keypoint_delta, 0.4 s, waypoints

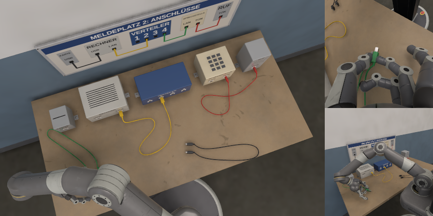R -317 1140 -53, 67 74 3, -41 40 -82, 6, tips 0 -27 181, 30 78 177, 0 2 170, -30 -25 119. Base. Camera 2025, 1 97 24, 100 -1 0

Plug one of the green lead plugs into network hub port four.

R526461520494498528496501543t500510497i500500500m500487493r500500501 B500500500
